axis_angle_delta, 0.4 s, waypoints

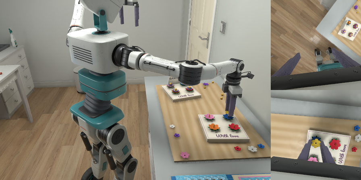R 365 -633 918, 4 -4 -100, -76 -65 0, 35. L 419 135 1280, 0 0 -100, 0 -100 0, 128. Base. Camera -651 -944 1560, 63 62 -46, 69 -73 -3

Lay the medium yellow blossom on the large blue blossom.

right position: 0.0 0.0 -1.1; gripper: 3.5
left position: 0.0 0.0 0.0
